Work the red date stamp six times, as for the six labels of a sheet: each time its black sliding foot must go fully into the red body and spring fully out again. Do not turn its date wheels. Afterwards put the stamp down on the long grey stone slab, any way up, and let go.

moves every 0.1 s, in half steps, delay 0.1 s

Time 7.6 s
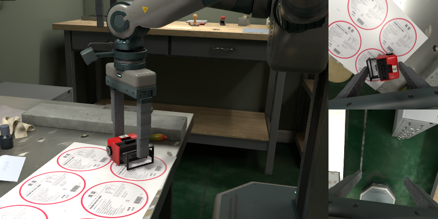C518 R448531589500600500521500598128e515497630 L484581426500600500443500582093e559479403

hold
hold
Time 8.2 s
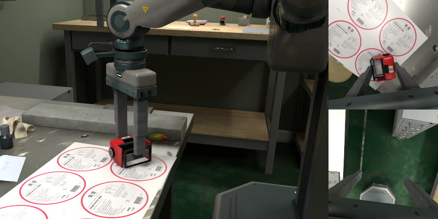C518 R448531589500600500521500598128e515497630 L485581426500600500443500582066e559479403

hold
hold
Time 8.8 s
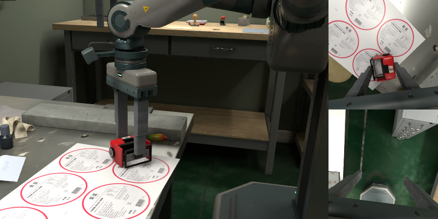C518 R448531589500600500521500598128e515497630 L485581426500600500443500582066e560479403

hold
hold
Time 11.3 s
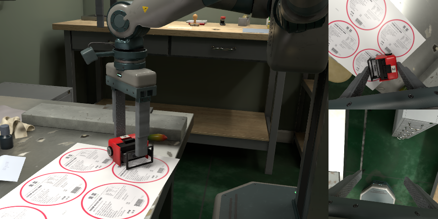C518 R448531589500600500521500598128e515497630 L484581426500600500443500582082e559479403

L505442520500492500500
L506422541500476500500
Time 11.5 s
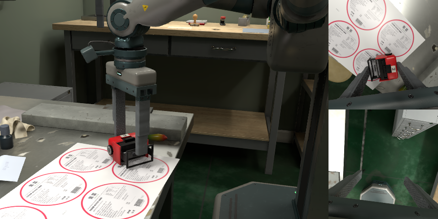C518 R448531589500600500521500598128e515497630 L484579426500600500443500582082e560478403

L507418565500462500500e490434530
L508430586500454500500e478428538
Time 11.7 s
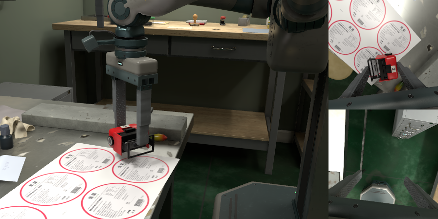C518 R448531589500600500521500598128e515497630 L485573429500600500439500579082e560474404

L509450602500450500500e468430545
L509468611501450501500e457436550
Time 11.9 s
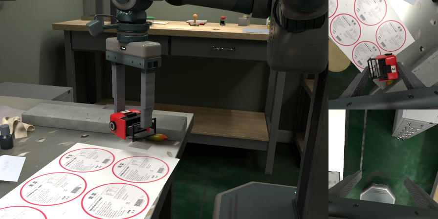C518 R449531589500600500521500598128e515497630 L485567435500600499429500570082e559468407

L511484615501450501500
L509498616503450500500
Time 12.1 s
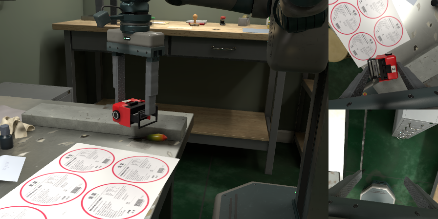C518 R448531589500600500521500598128e515497630 L486564444500600499419501559082e556461411

L509508611503450500500
L509516599503450500500
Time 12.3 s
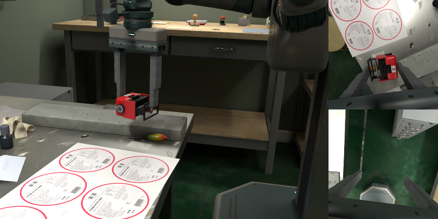C518 R448531589500600500521500598128e515497630 L486563454500600499411500546082e552456416

L508518581503460500500
L507518560501476501500
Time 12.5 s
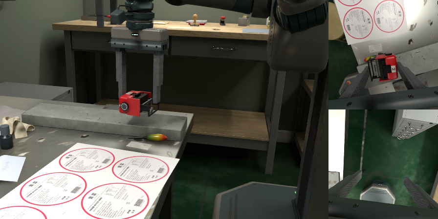C518 R448531589500600500521500598128e515497630 L487565463500600499405500532082e547452422

L505512537
hold
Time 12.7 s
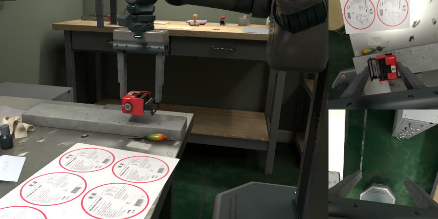C518 R448531589500600500521500598128e515497630 L488567469500600500403500523082e543450426

hold
L503498503501500499500
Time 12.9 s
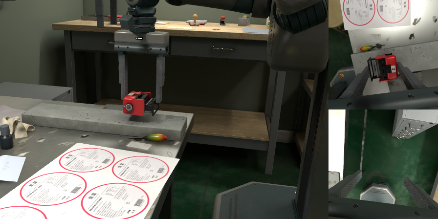C518 R448531589500600500521500598128e515497630 L488568471500600500402500522082e542449428

hold
hold
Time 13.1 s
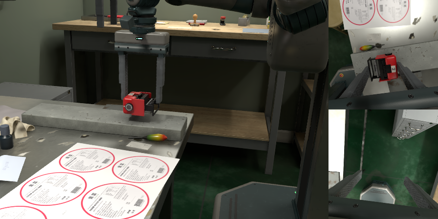C518 R449531589500600500521500598128e515497630 L488568471500600500402500522082e542450427

hold
L501510501
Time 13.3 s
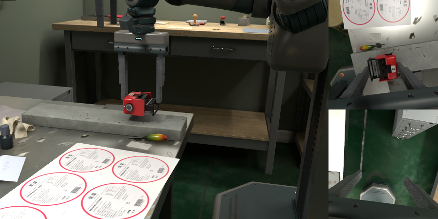C518 R448531589500600500521500598128e515497630 L488568471501600500402501522082e541450427

L501520501
L503526500
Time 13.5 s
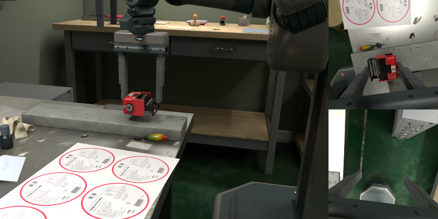C518 R448531589500600500521500598128e515497630 L488568471501600500402500522082e541450427

L503520500
L503514500
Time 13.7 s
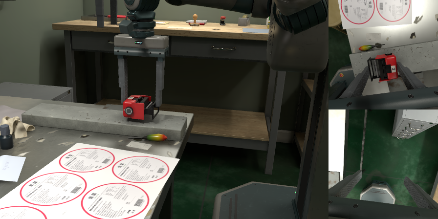C518 R448531589500600500521500598128e515497630 L488571471501600500402501522082e540451428

L501506501499500501527
hold
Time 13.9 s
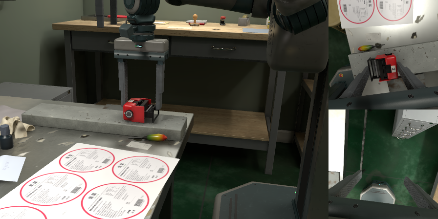C518 R448531589500600500521500598128e515497630 L488572471501600500402501522082e539452428

hold
hold
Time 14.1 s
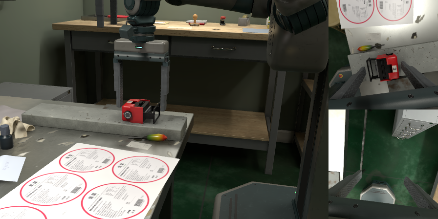C518 R448531589500600500521500598128e515497630 L488573471500600500402500522109e539452428

hold
hold
L503470500500500500509
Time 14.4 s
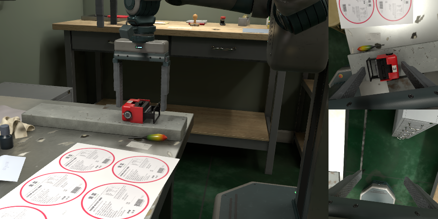C518 R448531589500600500521500598128e515497630 L488573471500600500402500522109e539452428

L503442500500500500520
L501414501
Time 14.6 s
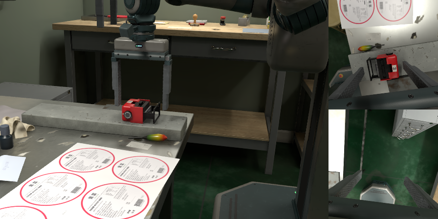C518 R448531589500600500521500598128e515497630 L488571471500600500402500522128e539451428

L503404503
L503414503
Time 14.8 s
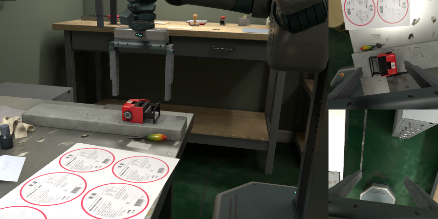C518 R448531589500600500521500598128e515497630 L488563471500600500402500522128e543449427

L503434503500500500500
L503462500
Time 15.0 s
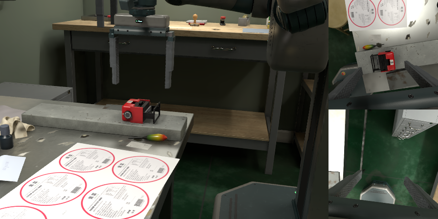C518 R449531589500600500521500598128e515497630 L488556471500600500402500522128e547446427

hold
L503492500
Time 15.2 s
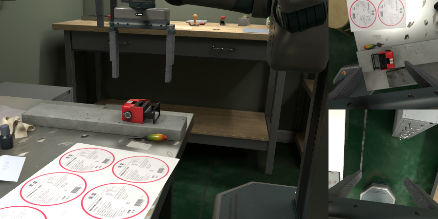C518 R449531589500600500521500598128e515497630 L488553471500600500402500522128e548445427

hold
hold
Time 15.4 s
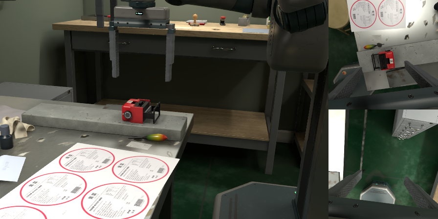C518 R448531589500600500521500598128e515497630 L488553471500600500402500522128e549445426

hold
hold
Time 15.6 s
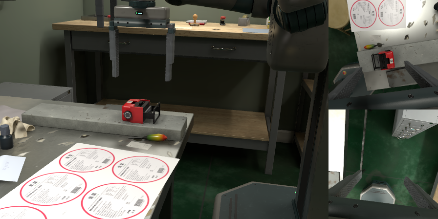C518 R448531589500600500521500598128e515497630 L488553471500600500402500522128e549445427

hold
hold
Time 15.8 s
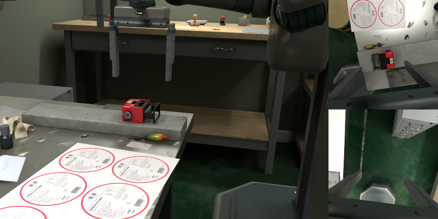C518 R448531589500600500521500598128e515497630 L488553471500600500402500522128e549445427

L501498501
hold
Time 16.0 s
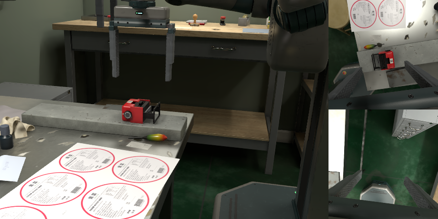C518 R448531589500600500521500598128e515497630 L488553471500600500402500522128e549445427

hold
hold
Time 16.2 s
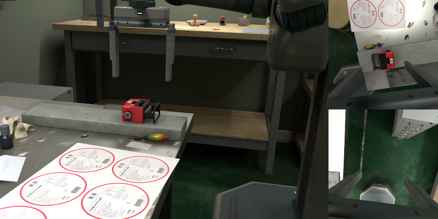C518 R448531589500600500521500598128e515497630 L488553471500600500402500522128e549445427

done
